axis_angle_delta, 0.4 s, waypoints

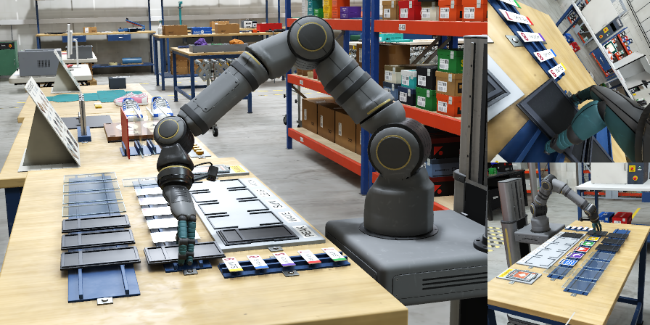R 484 30 9, 11 2 -99, 1 100 2, 80, tips 13 -5 104, 17 87 105, 3 87 105. Base. Camera 659 1269 423, -22 -95 -20, -97 23 -2

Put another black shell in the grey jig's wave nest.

position: -0.1 0.0 0.7; rotation: 0.18 -0.90 -0.40 0.3; gripper: 6.5; thumb: 0.0 0.5 0.0; index: 0.0 -0.3 0.1; middle: 0.0 -0.1 0.0
base: 0.1 0.1 0.0
